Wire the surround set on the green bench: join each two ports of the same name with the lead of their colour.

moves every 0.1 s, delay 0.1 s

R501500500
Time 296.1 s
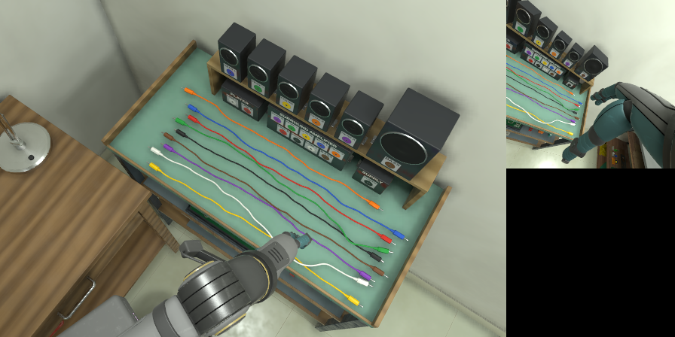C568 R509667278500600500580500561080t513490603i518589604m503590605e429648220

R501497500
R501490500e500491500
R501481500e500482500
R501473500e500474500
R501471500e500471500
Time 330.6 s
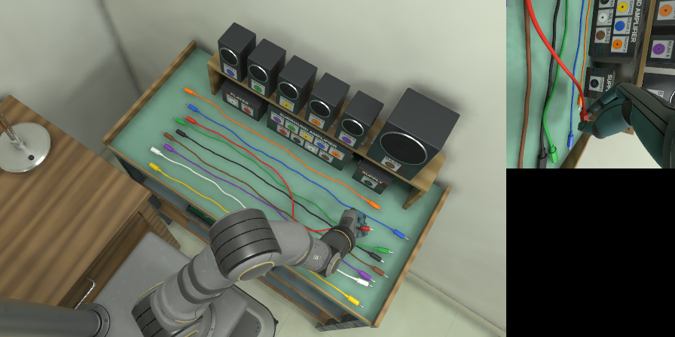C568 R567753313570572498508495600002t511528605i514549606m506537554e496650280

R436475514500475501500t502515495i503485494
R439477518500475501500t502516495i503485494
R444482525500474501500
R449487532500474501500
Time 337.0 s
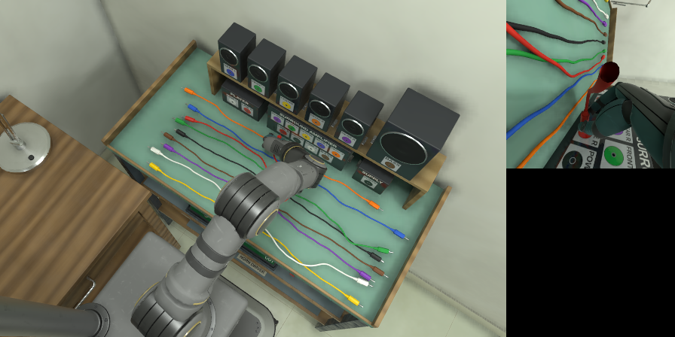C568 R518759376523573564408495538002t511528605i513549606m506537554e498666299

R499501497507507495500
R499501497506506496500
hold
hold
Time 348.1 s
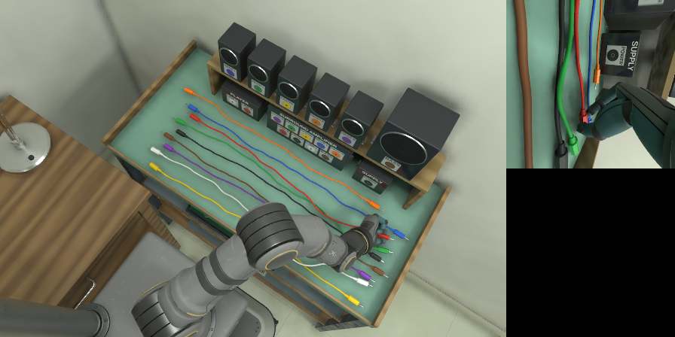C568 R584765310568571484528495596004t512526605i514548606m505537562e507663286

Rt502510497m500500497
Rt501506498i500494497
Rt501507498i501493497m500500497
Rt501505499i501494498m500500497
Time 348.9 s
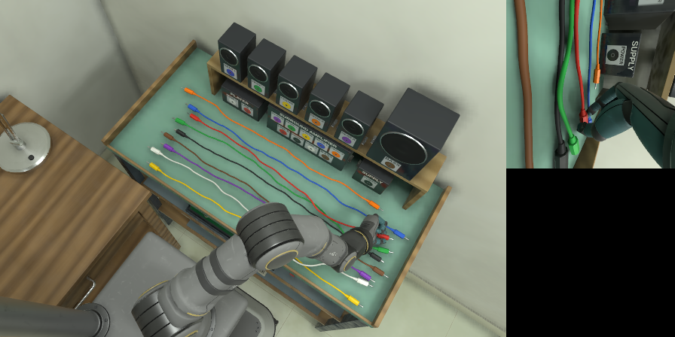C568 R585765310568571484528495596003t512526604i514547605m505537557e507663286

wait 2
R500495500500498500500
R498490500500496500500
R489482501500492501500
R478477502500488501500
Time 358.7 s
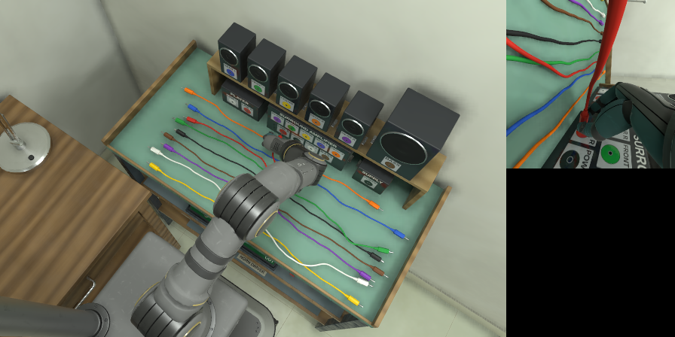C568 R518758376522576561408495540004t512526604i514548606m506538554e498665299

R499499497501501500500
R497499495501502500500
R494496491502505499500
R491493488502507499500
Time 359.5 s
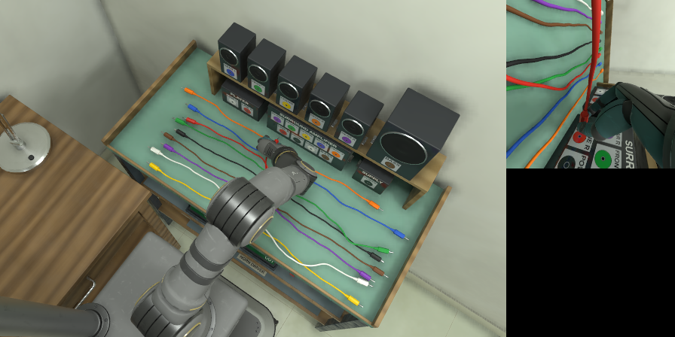C568 R515755371529574561412495548004t512526604i514548606m506538554e495658294

R497489479501508500500
R501483467500510500500
R509480452500514500500
R516479443500519500500t500506498
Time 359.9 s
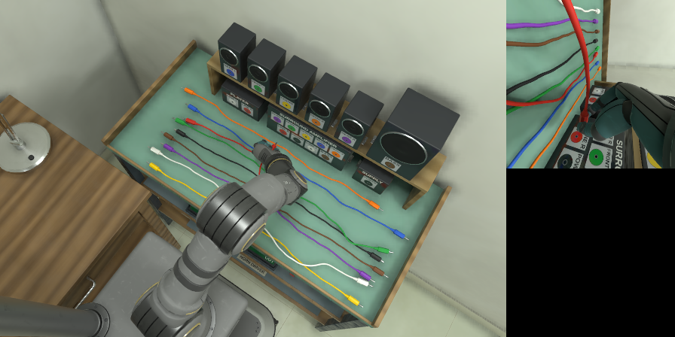C568 R514752365535573559417495556004t512526604i514548606m506538554e492653290

R522480437500522500500t500507498i501493498
R525480435500524500500t500509497i501492497m500500499
R529482436500525500500t501510497i502490496
R533485439500525499500t502511497i502489496
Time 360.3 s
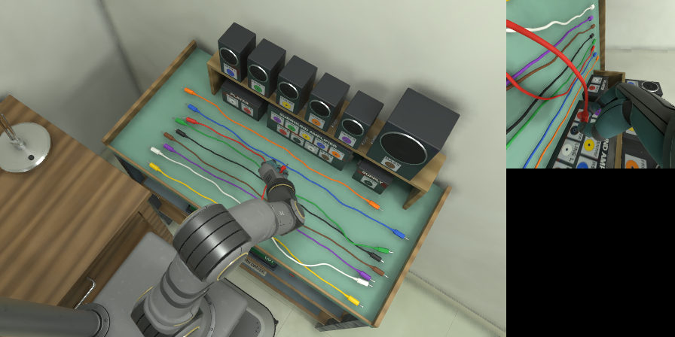C568 R520745346547573550431495572003t512527604i514548606m506538554e485644278

R539490445500526499500t502512496i502488495m500500499
R545496451500526500500t502513496
R551505458500526500500t502511497i501489496
R557512464500526500500t501506498i500494498
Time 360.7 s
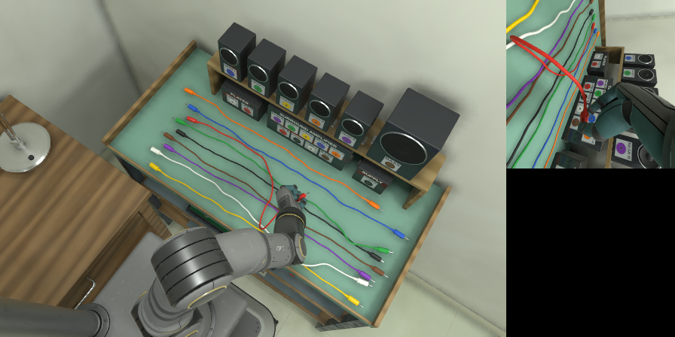C568 R530742329558572537451495587003t512527604i514547605m506538553e481640270

R562519473499526500500t501505499i500495499
R566523481499526499500t501506499i501493498m500500501
R569526486499526499500t502508498i502491497
R570527489500525499500t502510497i502490496m499500500
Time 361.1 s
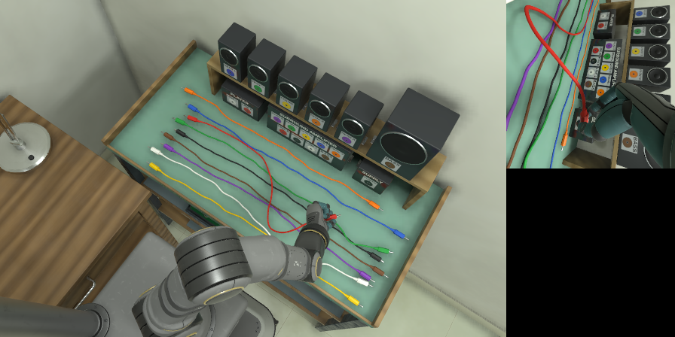C568 R550746317567572517480495598003t512527604i513548606m506538553e489644273

R570528490500525499500t502511497i502489496m500500499
R567528491500524499500t502513496i502488495
R558528493500522499500
R545527495500519499500
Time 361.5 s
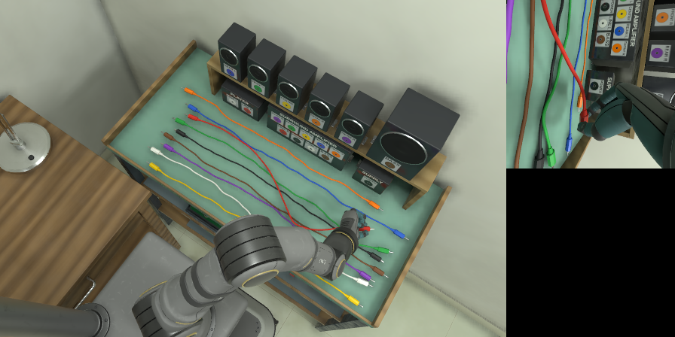C568 R573755312569572498508495600003t512527604i514547606m505538553e501653279

R528523498500514500500
R515518500500510500500
R506511501
Rt502509497i500492497
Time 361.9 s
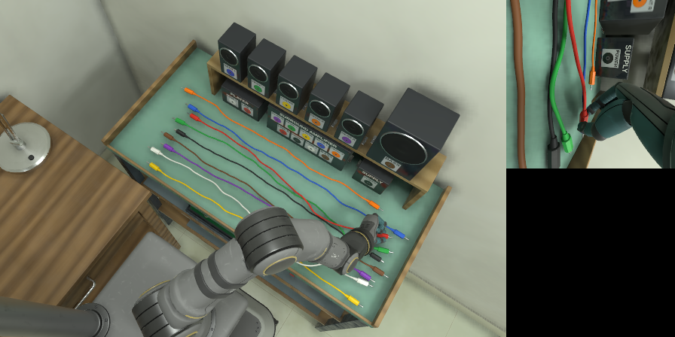C568 R584763310568572486525495597003t512527604i515547605m506538553e507662284

Rt501505498i499495498
Rm500500501
hold
R500500500m500500502
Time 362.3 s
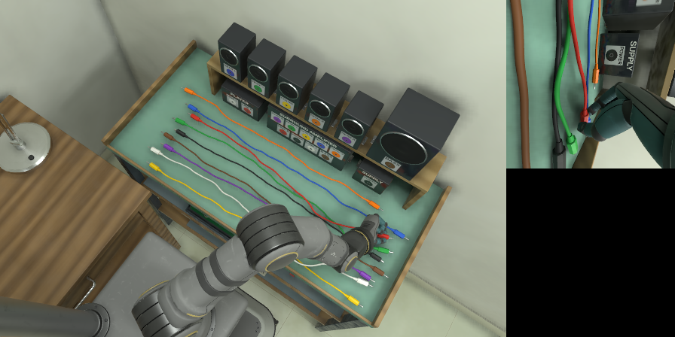C568 R585764310568572484527495596003t512527604i513548605m506538553e507663285

Rt501504499i501496499m500500501
Rt500501500i500499500m500500499
Rt500499500i500501500m500500499
Ri500501500
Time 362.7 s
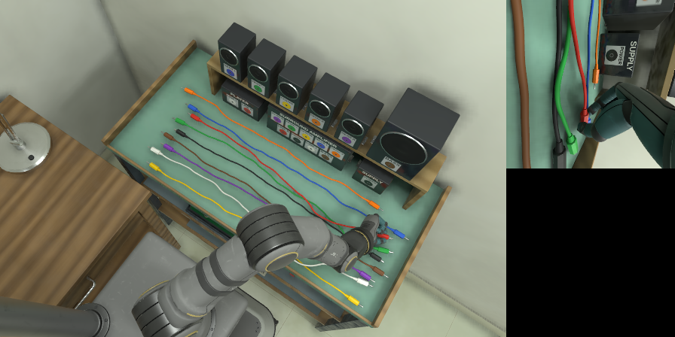C568 R585764310568572484527495596004t512526604i513549606m506538554e507663286

Rt500498500i500502500
Rt500497500i500502500
Rt500494500i499507499m500500501
Rt500496500i499507499m500498503
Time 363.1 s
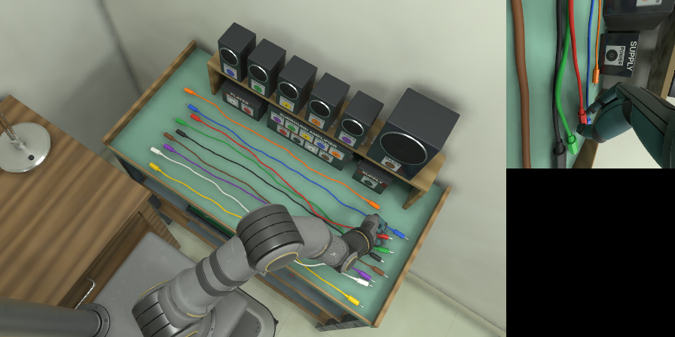C568 R585764310568572484527495596008t512524604i513550606m506538553e507663286

Rt501498501m500498505
Ri500503500m500500504
Rm500500503
hold
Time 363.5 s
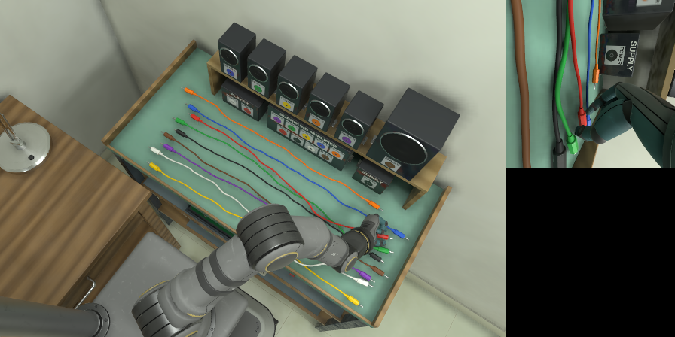C568 R585764310568572484527495596013t512521605i513557605m506536558e507663286

R500499500m499500502
R500495500
R500490500m500500502
R500486500m500500502
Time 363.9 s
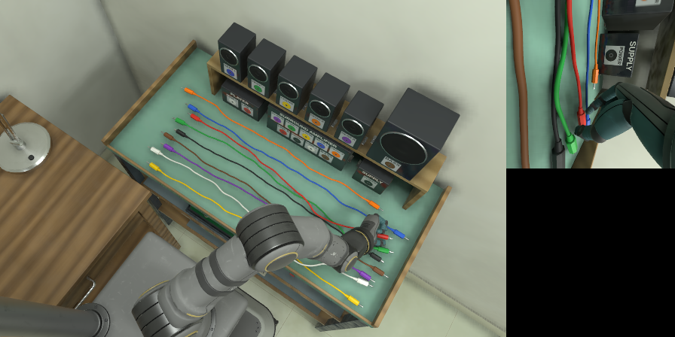C568 R584764310568572484527495596013t513521605i513557605m505536560e507663285

R500485500
R500489500m500500502
hold
hold
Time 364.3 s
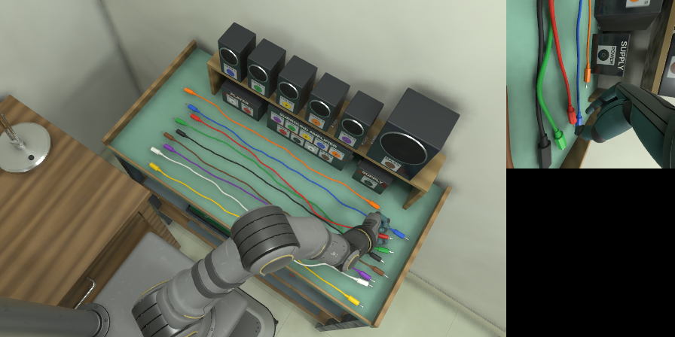C568 R584759310568572484527495596013t513521605i513557605m505536562e505660284

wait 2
R499503500
R497506500500499500500
R496510499500498500500
R495512499
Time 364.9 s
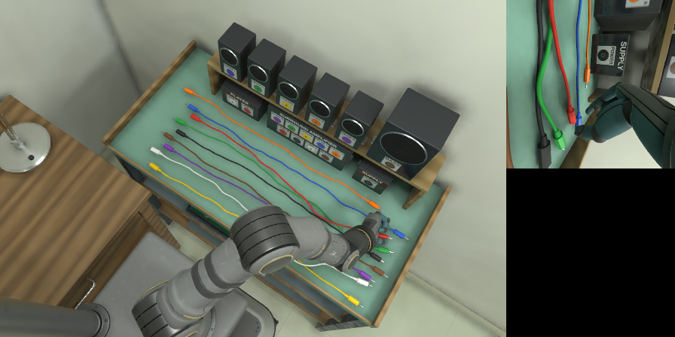C568 R584759310568572484527495596013t513521605i513557605m505536562e505660284

R497513499500498500500
R498511500
R500508500
R500504500
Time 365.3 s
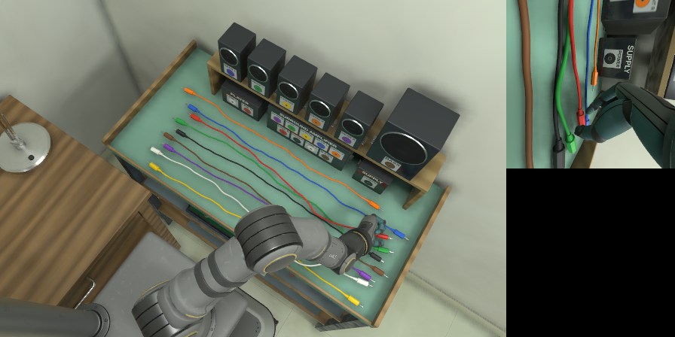C568 R583764310568572486525495597013t513521605i513557605m505536562e507662285

hold
hold
Rt501504500i500499501
Rt501506500i500497501
Ri500496500
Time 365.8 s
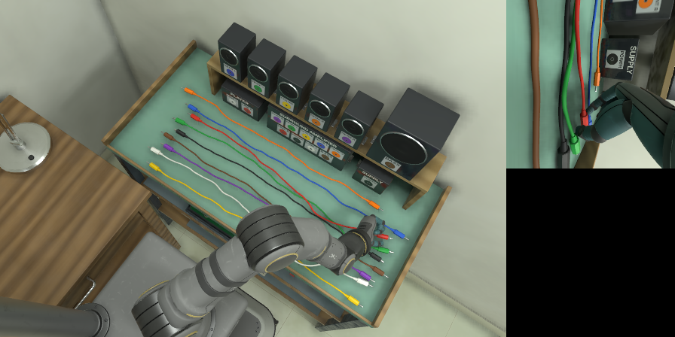C568 R583765310568572486525495597013t512521605i513557605m505536562e507663285

Rt501506500i500493500
Rt501506500i500493500
Rt501506500i500494500
Rt501506500i501493500
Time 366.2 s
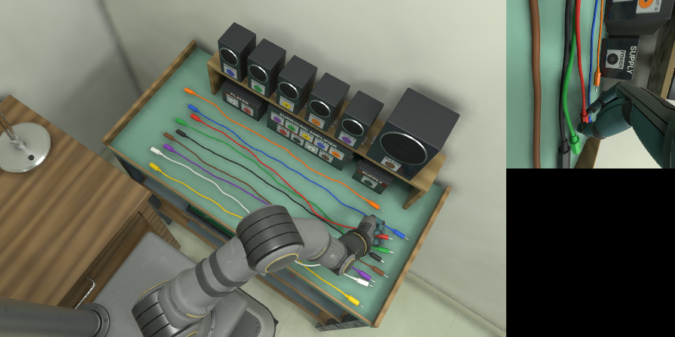C568 R583765310568572486525495597004t511527605i513552606m505536562e507663285

Rt502505498i501494498
Rt502510497i502489496m500500498
Rt503515494i503485493m500500497
Rt502511496i502490496
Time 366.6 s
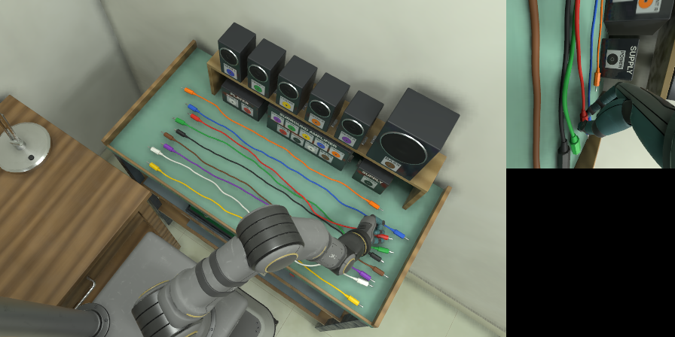C568 R583765310568572486525495597002t511528605i513549606m505536562e507663285

Rt502507498i501494498m500500497
Rt502507498i501493498m500500497
hold
Rm500500497
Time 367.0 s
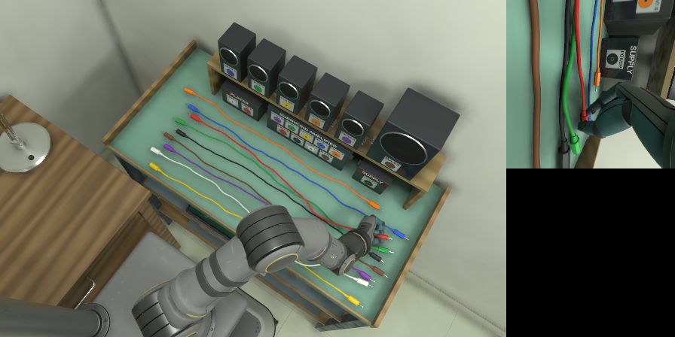C568 R583765310568572486525495597001t512529605i514549606m505536558e507663285

Rt502509497i501492497
Rt502510497i501490497m500500498
Rt502511496i501489496m500500498
Rt502507498i501493498m500501498
hold
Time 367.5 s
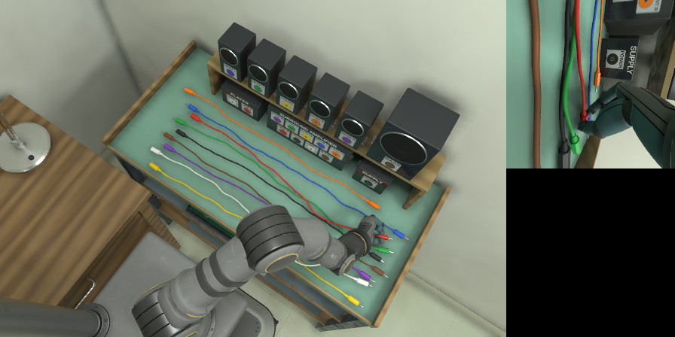C568 R583765310568572486525495597001t512529604i513549606m506536555e507663285

Rt502507498m500501500
R500499500
R500495500500499500500
R498490500500496500500
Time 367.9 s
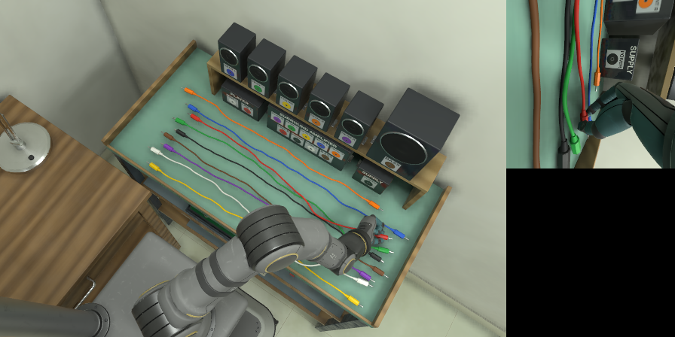C568 R583765310568572486525495597002t512528604i514549606m506538554e507663285

R490482501500492500500
R479477503500488500500
R462474505500484500500
R448473508500480500500
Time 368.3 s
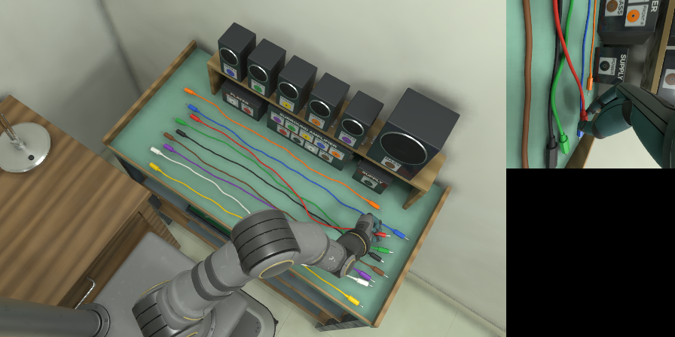C568 R579759311569572492516495599002t512528605i514549606m506538554e505659282

R437473509500478501500t501509497i501492497
R433472510500476501500t501510497i501490497
R431473510500476501500t501511497i501489496m500500499
R431473512500475501500t502513496i502488495
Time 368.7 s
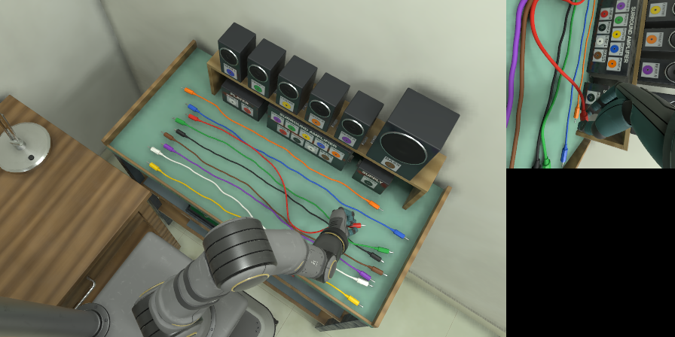C568 R560750314569572508493495600002t512529604i513549606m506538554e496649276

R434476519500475501500t502514496i502487495
R438479527500474501500t502515495i502486495m500500499
R442486534500473501500i502487495
R446493539500473501500
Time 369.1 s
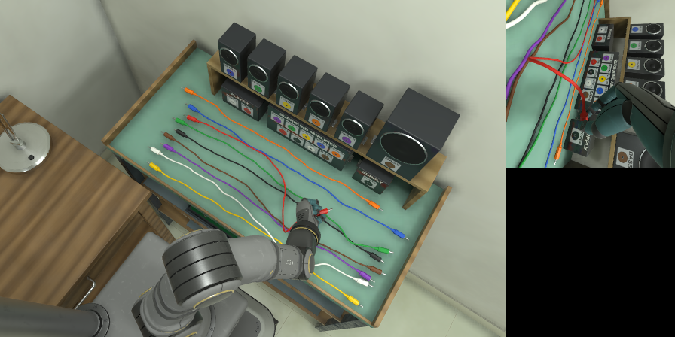C568 R539743321564572526466495594002t512529605i513549606m506538553e484642271

R452501545500473501500
R458508551500474500500t502512496i502488496
R464513558500474500500t501508498i501492498
R470516563500475501500t502507498i501494498m500500501
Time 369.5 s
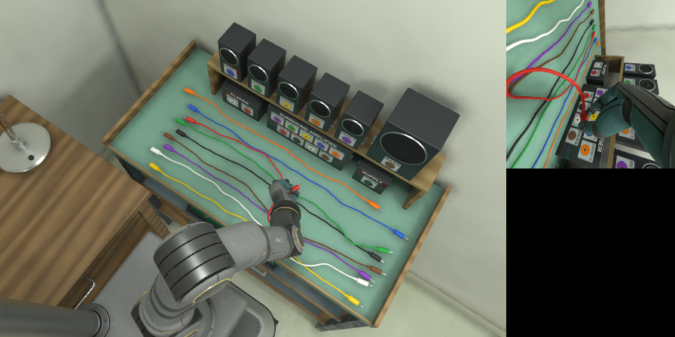C568 R524743336554572543441496580002t512529605i513549606m506538553e481641272

R473518565500476501500i501493498
R476519565500477501500t502509497i502491497
R482521560500480500500t502511496i502489496
R490522553500484500500t501512496i502488495m500500499
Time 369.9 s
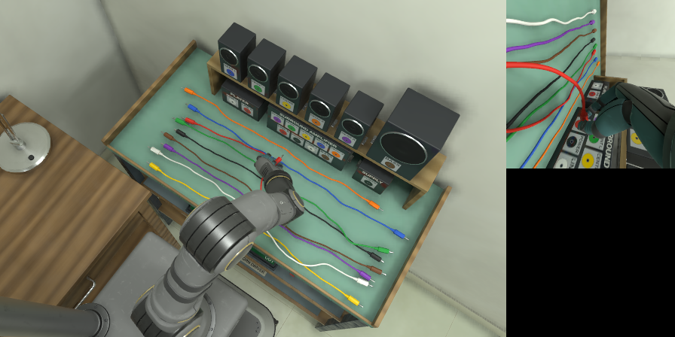C568 R516748354542573554424495564002t512529605i513549606m506538554e488647283

R500523542t502513496i502487495
R508523533501495500500t502514495i502486494
R511518524i502486495
R511512518
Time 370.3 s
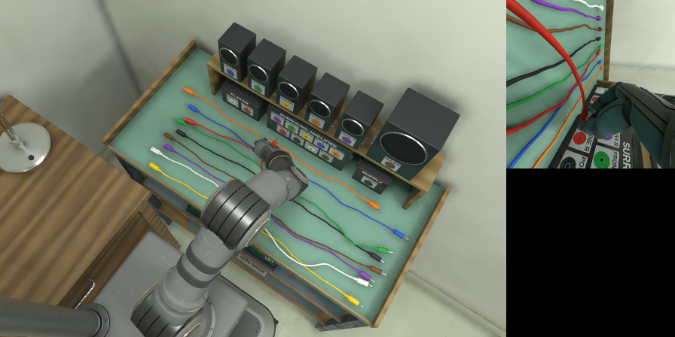C568 R514756370533573560415495553002t512529604i513549605m506538553e494657293

R508506511500500500500t502510497i502491497
Rt501506498i501493498
R502500502m500500501
hold
